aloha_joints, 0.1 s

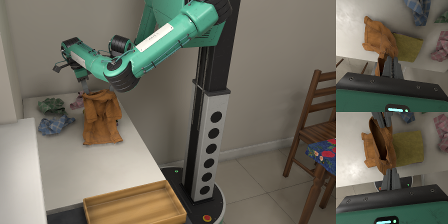R joints 7 17 -48 127 7 -111 53, 363 -71 986, 21 0 -98, 0 -100 0, 2. L joints 57 6 -82 83 68 -94 75, 478 -76 984, -21 2 -98, -1 -100 -2, 3. Torso joints 859. Base. Camera 680 1265 1633, -36 -79 -49, -92 38 7
[0.988, 0.108, -1.429, 1.454, 1.189, -1.638, 1.308, 0.03, 0.118, 0.288, -0.846, 2.214, 0.123, -1.936, 0.919, 0.02, 0.859, 0.000, 0.000, 0.000]

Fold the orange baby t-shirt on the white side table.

[0.993, 0.073, -1.425, 1.435, 1.189, -1.646, 1.321, 0.02, 0.107, 0.319, -0.821, 2.253, 0.143, -1.947, 0.910, 0.02, 0.860, 0.000, 0.000, 0.000]
